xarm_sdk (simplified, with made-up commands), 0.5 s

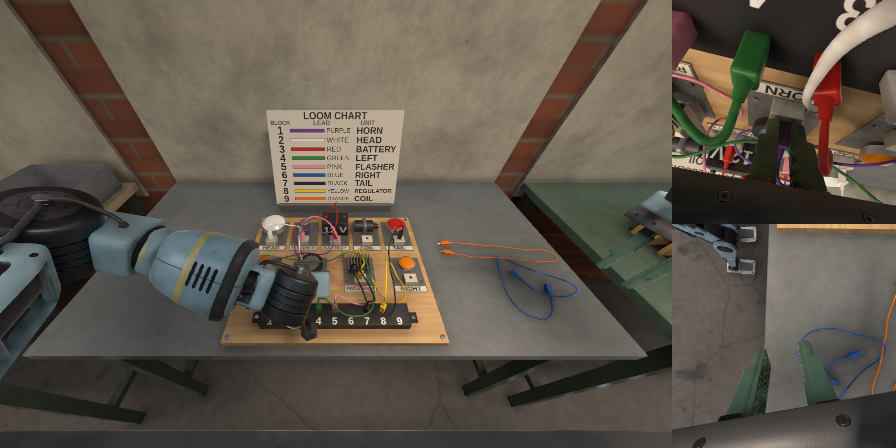R 387 -463 232, -8 28 -96, 96 27 -1, 28. L 485 68 59, 64 -1 -77, 0 100 -1, 11. Base. Head 0 45. Camera 182 0 544, 71 0 -70, 0 -100 0
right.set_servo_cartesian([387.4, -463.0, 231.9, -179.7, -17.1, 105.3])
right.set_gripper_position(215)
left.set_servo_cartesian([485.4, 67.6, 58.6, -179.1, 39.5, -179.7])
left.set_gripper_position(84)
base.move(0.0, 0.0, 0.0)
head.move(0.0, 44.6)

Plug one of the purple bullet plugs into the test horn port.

right.set_servo_cartesian([387.4, -462.9, 232.0, -179.7, -17.1, 105.3])
left.set_servo_cartesian([485.4, 68.4, 57.6, -179.1, 39.5, -179.2])
left.set_gripper_position(200)
base.move(-0.1, 0.1, 0.0)
